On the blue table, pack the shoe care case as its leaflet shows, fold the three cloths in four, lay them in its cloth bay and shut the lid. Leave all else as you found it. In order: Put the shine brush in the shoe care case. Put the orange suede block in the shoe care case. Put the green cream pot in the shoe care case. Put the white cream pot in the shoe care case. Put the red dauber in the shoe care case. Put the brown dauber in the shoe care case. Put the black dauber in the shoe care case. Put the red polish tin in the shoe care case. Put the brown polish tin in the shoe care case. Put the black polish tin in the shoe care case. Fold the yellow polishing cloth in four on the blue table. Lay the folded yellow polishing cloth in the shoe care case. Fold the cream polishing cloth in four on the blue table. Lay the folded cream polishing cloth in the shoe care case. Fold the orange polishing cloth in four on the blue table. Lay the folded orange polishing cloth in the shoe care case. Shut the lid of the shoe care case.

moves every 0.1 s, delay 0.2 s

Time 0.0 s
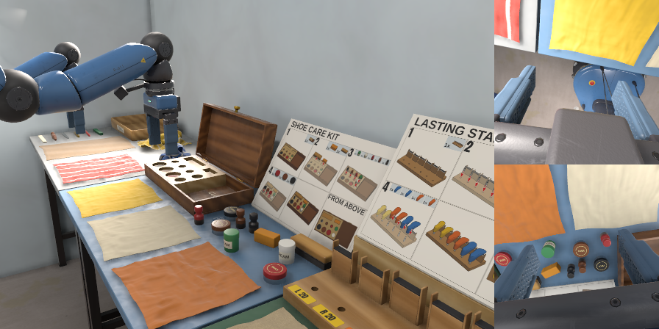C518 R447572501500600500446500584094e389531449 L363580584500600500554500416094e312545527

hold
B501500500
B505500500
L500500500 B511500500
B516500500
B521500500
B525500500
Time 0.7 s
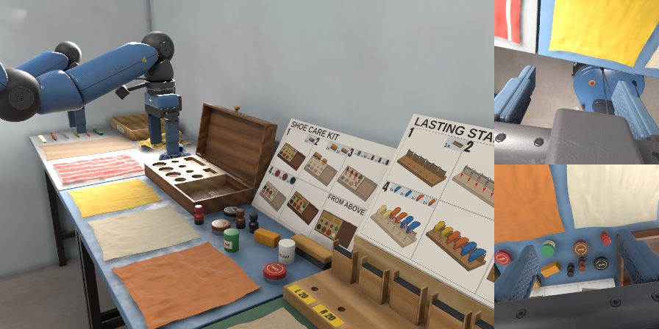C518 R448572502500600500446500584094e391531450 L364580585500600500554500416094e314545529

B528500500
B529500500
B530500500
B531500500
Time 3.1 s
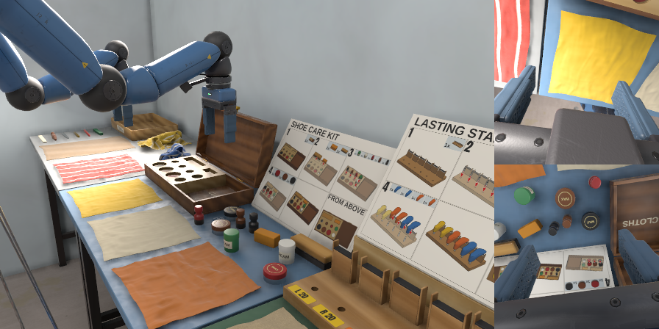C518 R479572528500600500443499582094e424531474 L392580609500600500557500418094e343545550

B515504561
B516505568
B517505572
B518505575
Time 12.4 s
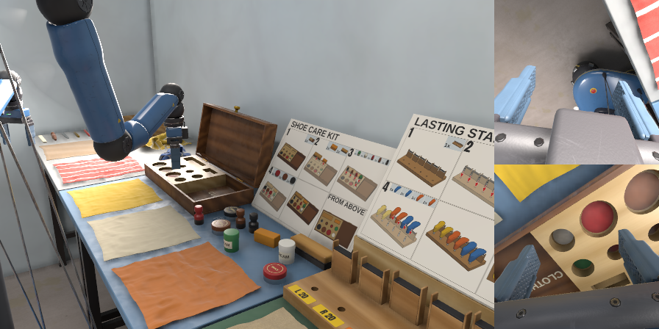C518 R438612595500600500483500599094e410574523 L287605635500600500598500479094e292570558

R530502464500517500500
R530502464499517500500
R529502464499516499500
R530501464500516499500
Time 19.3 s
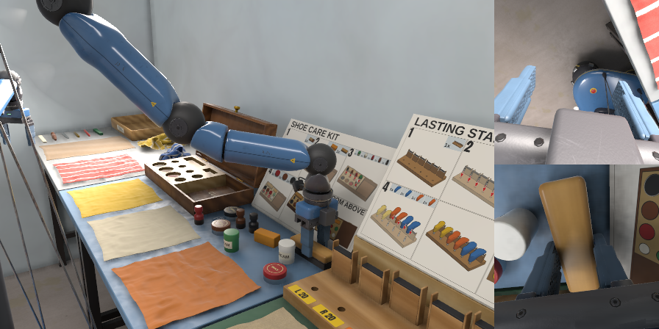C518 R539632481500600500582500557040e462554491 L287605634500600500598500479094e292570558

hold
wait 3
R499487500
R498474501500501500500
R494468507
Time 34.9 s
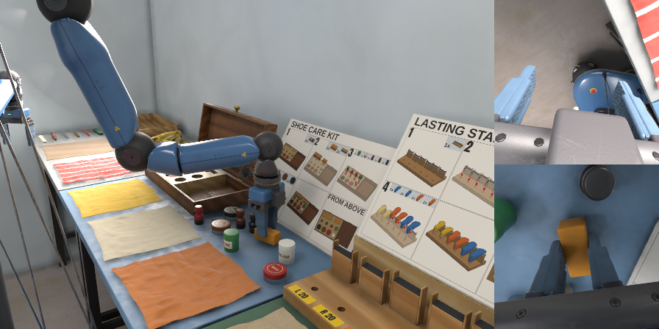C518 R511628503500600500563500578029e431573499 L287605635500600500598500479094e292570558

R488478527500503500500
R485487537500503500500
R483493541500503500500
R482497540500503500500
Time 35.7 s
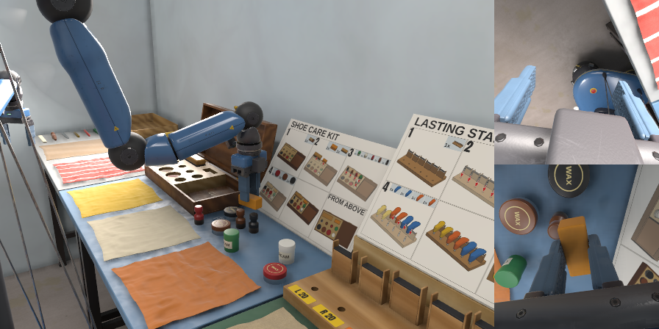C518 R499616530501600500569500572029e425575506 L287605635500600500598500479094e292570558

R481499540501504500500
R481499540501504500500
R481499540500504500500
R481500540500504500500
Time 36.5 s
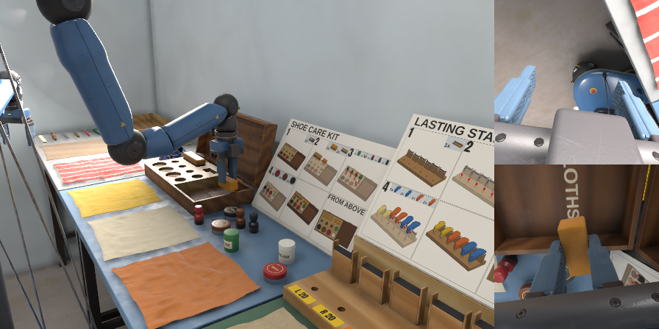C518 R482616566500600500578500563029e421574515 L287605635500600500598500479094e292570558

R483499541500504500500
R483499541501504500500
R484500541501503500500
R485500540501503500500
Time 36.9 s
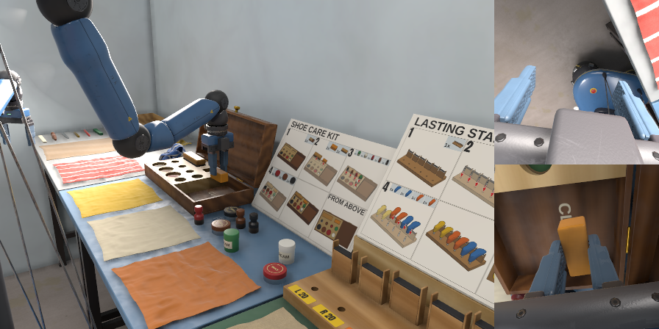C518 R474616584500600500582500557029e422572523 L287605635500600500598500479094e292570558

R487500538500503500500
R489501535500502500500
R492501529501502500500
R494502522
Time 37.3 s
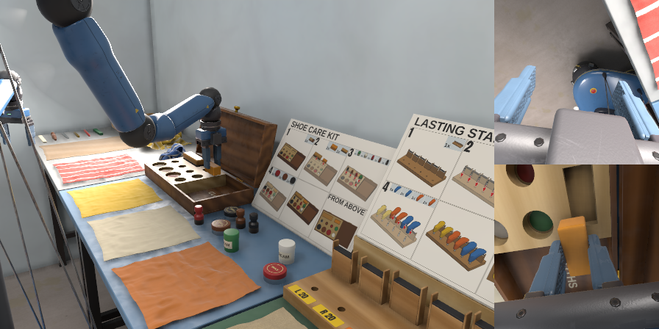C518 R468617601500600499584500554029e424568534 L287605635500600500598500479094e292570558

R495504515
R497507510
R498505505500501500500
hold
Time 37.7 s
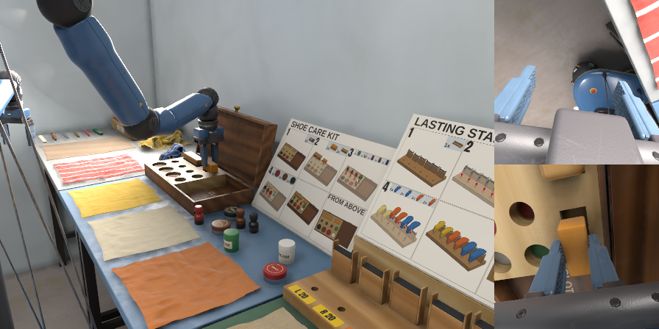C518 R465618610500600500585500552029e425564541 L287605635500600500598500479094e292570558

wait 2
R500501499
R501503500
R501505500
R500500500
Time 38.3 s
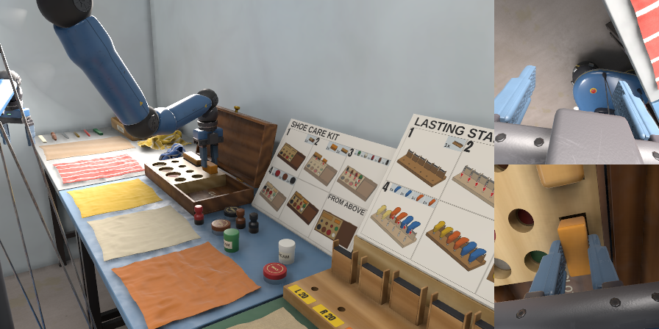C518 R465619611500600500586500552029e425563542 L287605635500600500598500479094e292570558

hold
R501499499
hold
hold
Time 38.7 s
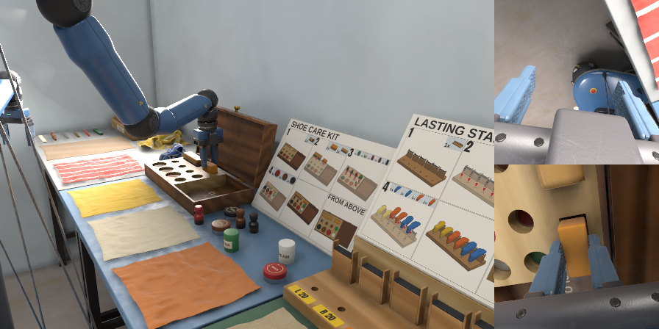C518 R465620611500600500586500552029e425563542 L287605635500600500598500479094e292570558

hold
hold
R500501500
R500504500
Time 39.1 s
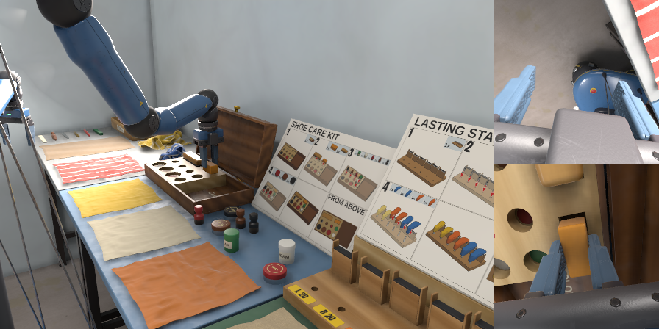C518 R465620611500600500586500552029e425563542 L287605634500600500598500479094e292570558

R500505500500499501500
R500507499
R500508499
R501509499
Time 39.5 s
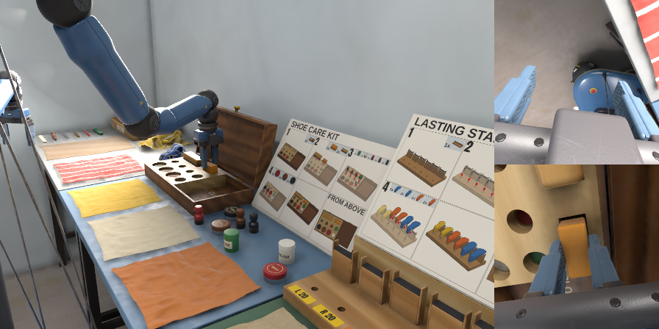C518 R465620611500600500585500552030e425563542 L287605634500600500598500479094e292570558

R501509498
R501499499
hold
hold
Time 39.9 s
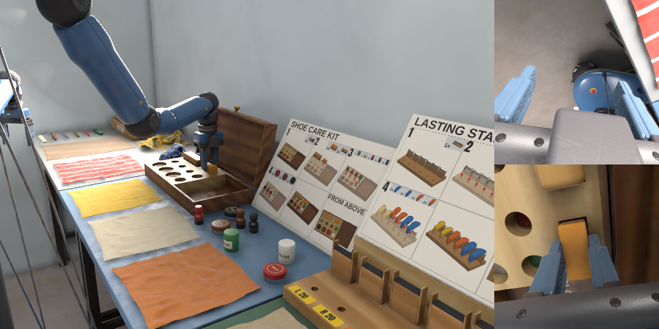C518 R465622611500600500585500552030e425563542 L287605634500600500598500479094e292570558

hold
hold
hold
hold
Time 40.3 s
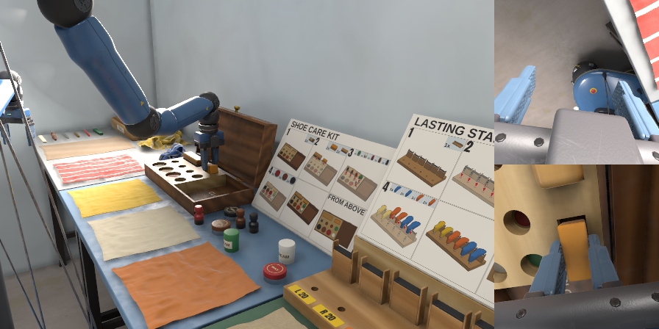C518 R465622611499600500585501552029e425563542 L288605635500600500598500479094e292570558

R499500500
hold
R499500501500501499500
hold
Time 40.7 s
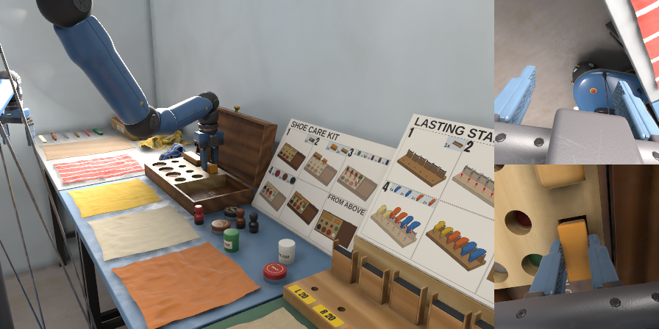C518 R465622611500600500585500552029e425563542 L287605635500600500598500479094e292570558

hold
hold
R500500499
R500501499
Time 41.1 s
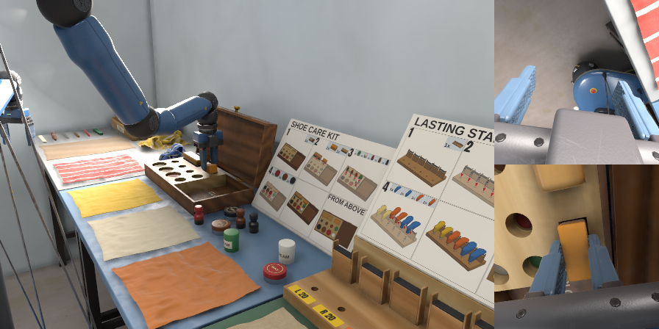C518 R465622611500600500586500552029e425563542 L287605635500600500598500479094e292570558

R500502499
R500503499
R500504500
R500505500
R500506500
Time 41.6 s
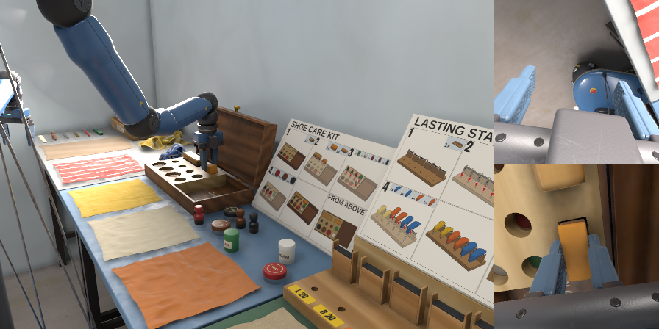C518 R465622611500600500586499552029e425563542 L287605634500600500598500479094e292570558

R501501501
R500500500
hold
hold
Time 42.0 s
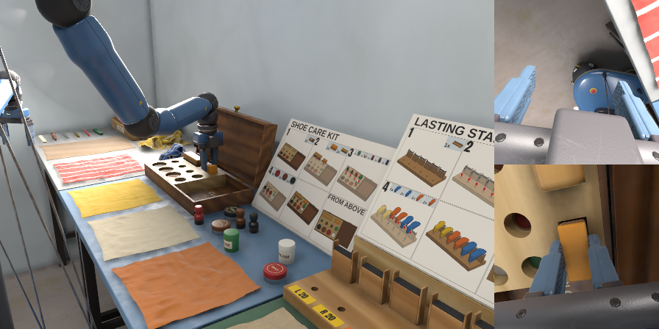C518 R465622611500600500586500552029e425563542 L287605634500600500598500479094e292570558

hold
hold
R499500500
R498500501
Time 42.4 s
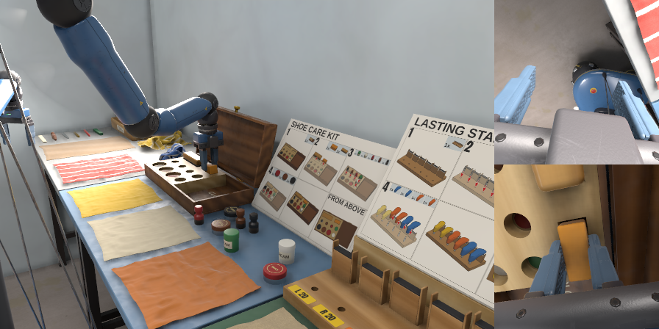C518 R465622611500600500586500552029e425563542 L287605634500600500598500479094e292570558

R498500501500499501500
R498500502
hold
hold
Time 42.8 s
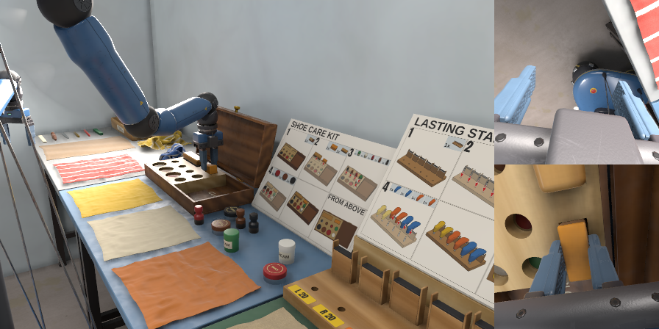C518 R464622612500600500585500552029e425563542 L288605634500600500598500479094e292570558

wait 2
R499501501
R499502501
R499504500
R499505500
R499506500
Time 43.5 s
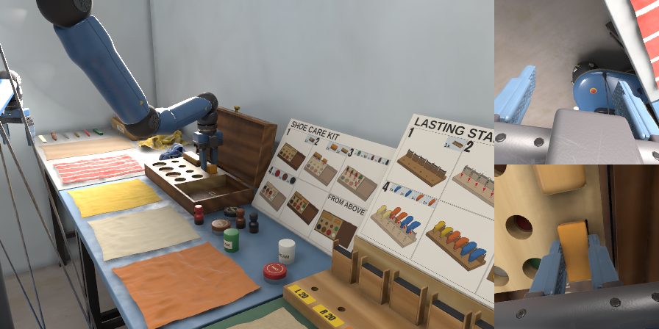C518 R464622612500600500585500552029e425563543 L287605634500600500598500479094e292570558

R499507500
R499508500
hold
R500500501
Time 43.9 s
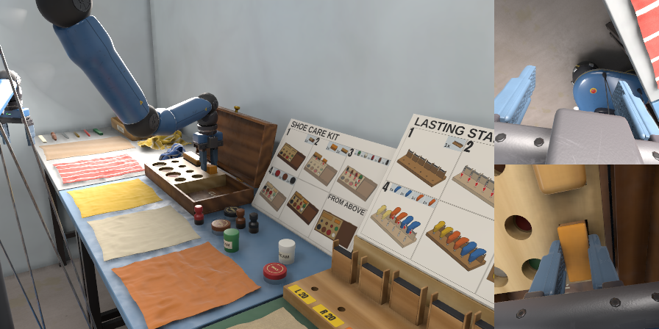C518 R464623612500600500585500552030e425563542 L287605634500600500598500479094e292570558

R499499501
hold
hold
hold
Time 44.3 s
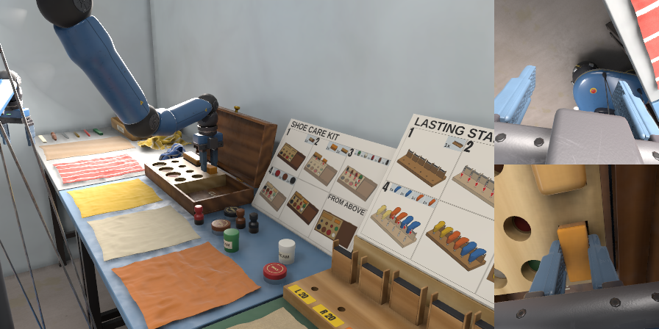C518 R464624612500600500585500552029e425563542 L287605634500600500598500479094e292570558

hold
R499500501500500500509
hold
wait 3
R500499500
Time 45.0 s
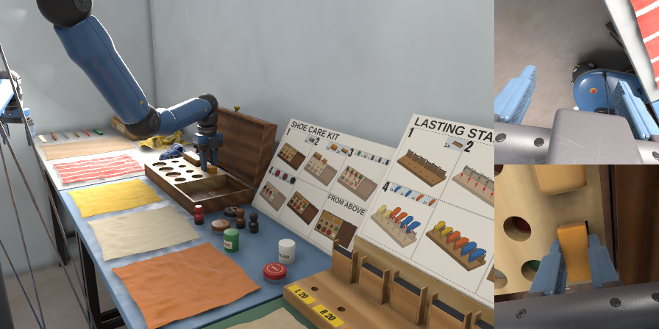C518 R464624612500600500585500552031e425563543 L287605634500600500598500479094e292570558

hold
hold
hold
hold
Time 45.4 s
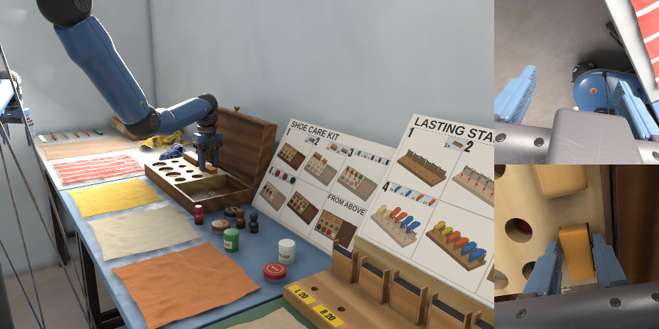C518 R464624612500600500585500552038e425563543 L287605635500600500598500479094e292570558

hold
R500488498
R500477494
R502481479
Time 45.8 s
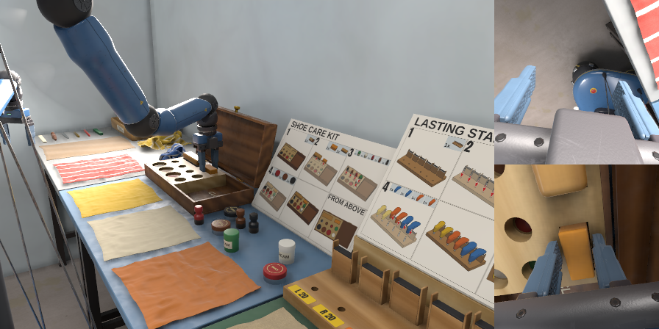C518 R464623612500600500585500552038e425563543 L287605635500600500598500479094e292570558

R504490464500499500500
R506496456
R507499455500500500503
R508500455
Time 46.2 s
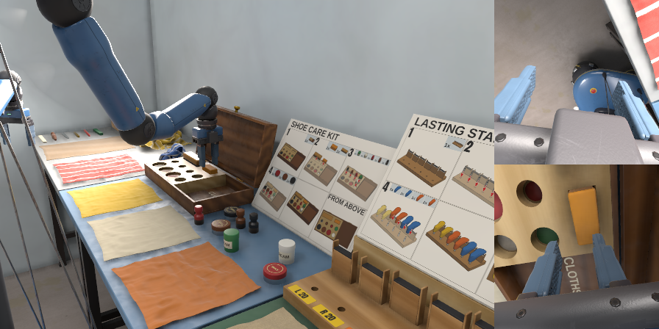C518 R465616601500600500585500553038e423567536 L287605635500600500598500479094e292570558

R508500455499500500505
R509500455
R509501456500499500508
R510501456
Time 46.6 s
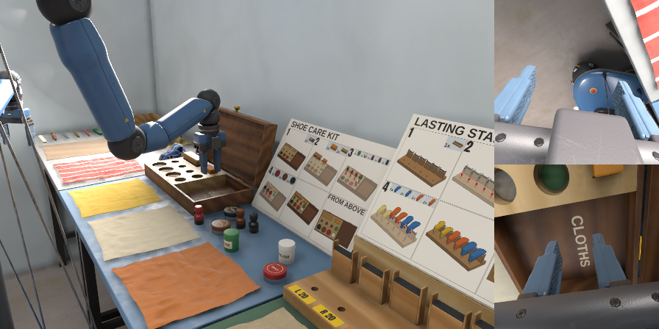C518 R469616581500600500585500553043e419573522 L287605635500600500598500479094e292570558

R510500455
R510500455499500500500
R511501456499500500505
R511500457
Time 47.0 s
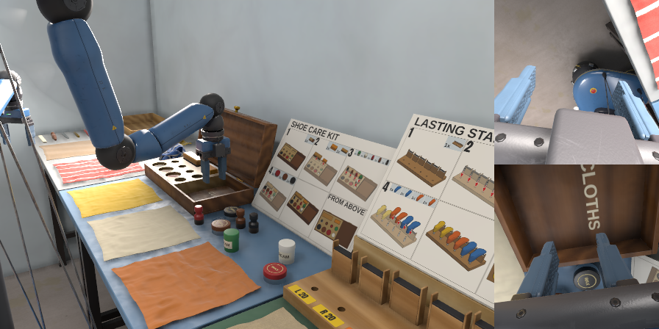C518 R473616561500600501584499553046e415576512 L287605634500600500598500479094e292570558

R510500456
R510501456
R510501456499499500505
R510500456
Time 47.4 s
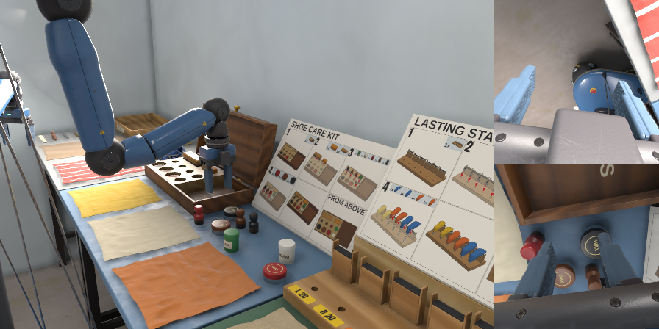C518 R478616542500600501584500554051e411578505 L287605635500600500598500479094e292570558

R510500456
R509501456
R509502455
R509502455
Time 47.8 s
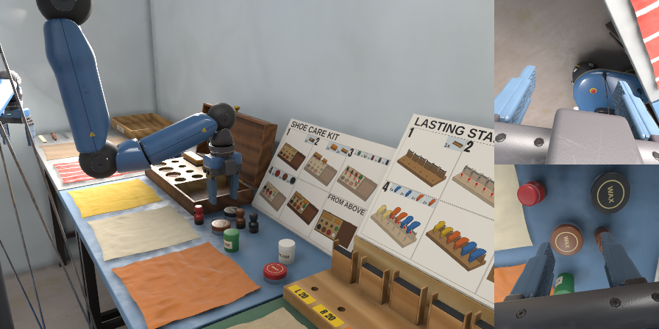C518 R482616523500600500584500554056e408578501 L287605634500600500598500479094e292570558

R508503456
R509506458
R509510463
R507516476
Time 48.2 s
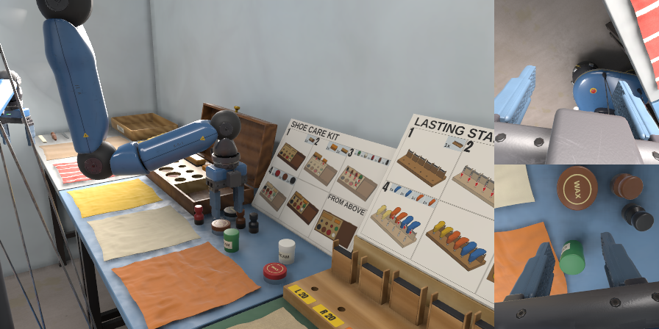C518 R485618503500600501584500554056e408578499 L287605634500600500598500479094e292570558

R503522489
R501521496
R500517499
R500509500
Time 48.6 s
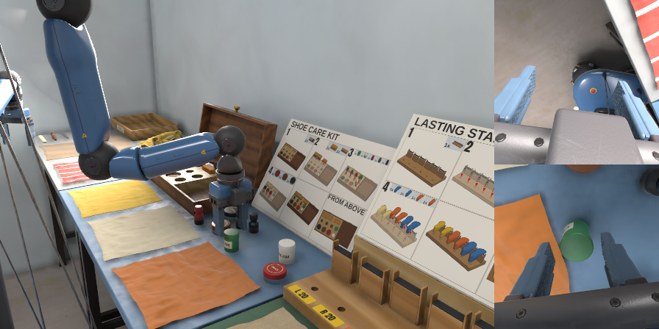C518 R488626494500600500584500554056e409578498 L287605634500600500598500479094e292570558

R500503501
hold
hold
R500500500500500500492
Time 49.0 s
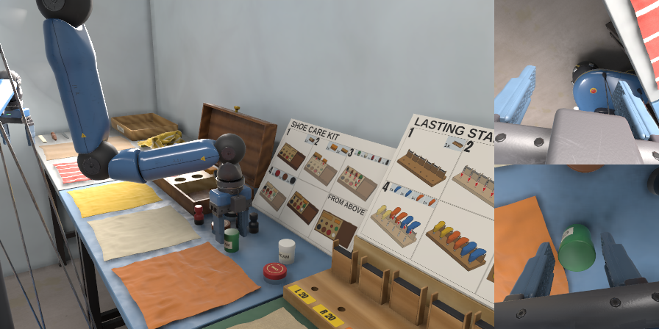C518 R488629494500600500584500554056e408578498 L287605634500600500598500479094e292570558

hold
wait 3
R500499499500500500492
hold
R500500500500500500492
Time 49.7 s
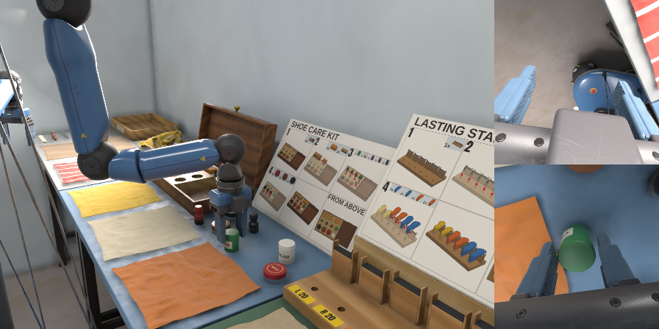C518 R488629494500600500584500554048e408578498 L287605634500600500598500479094e292570558

hold
hold
hold
R500500500500500500492
hold
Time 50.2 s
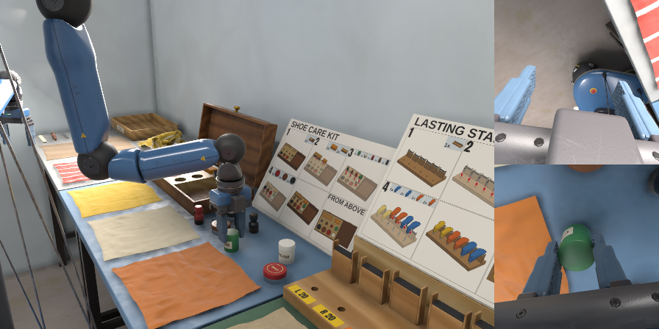C518 R488629494500600500584500554039e408578498 L287605634500600500598500479094e292570558

hold
R500488500
R500475502
R497469509
R493469517
R490477528
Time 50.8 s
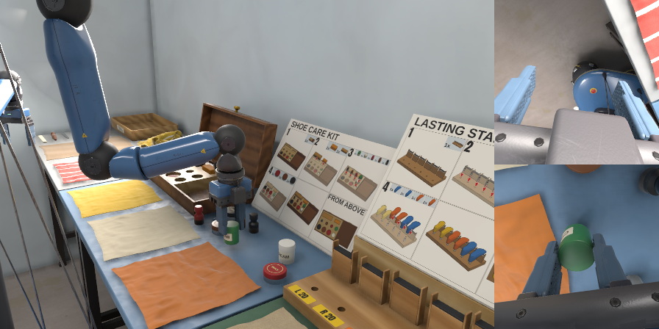C518 R488622495500600500584500554039e409578498 L287605634500600500598500479094e292570558

R488487538
R486495542
R486498543
R486499543
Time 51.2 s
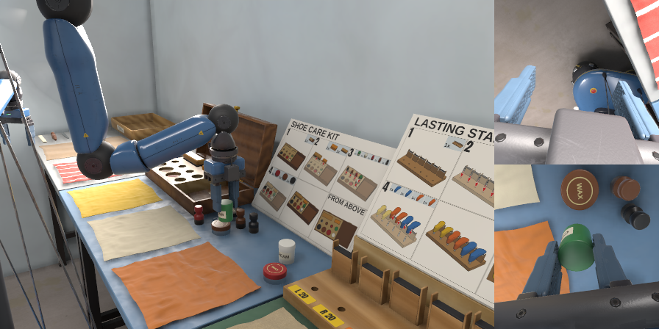C518 R483614508500600499584500554039e408578499 L287605634500600500598500479094e292570558

R486500543
R487500543
R487500543
R487500544
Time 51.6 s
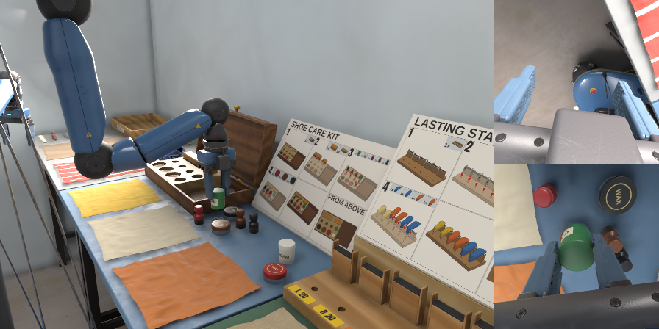C518 R477613527500600499584500554039e406578500 L287605634500600500598500479094e292570558

R487500543
R487500543
R487500543
R487500544
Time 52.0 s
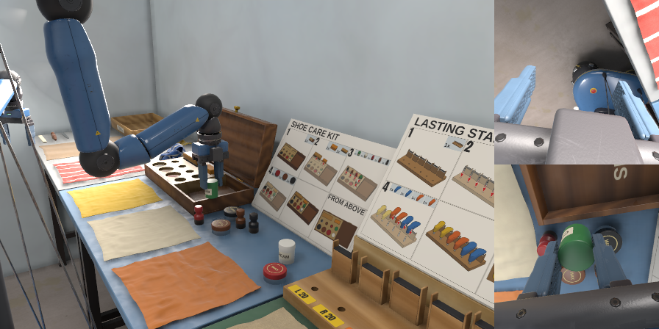C518 R471613546500600499584500554039e408578503 L287605635500600500598500479094e292570558

R487500544
R487500543501500500500
R487500543
R486499543
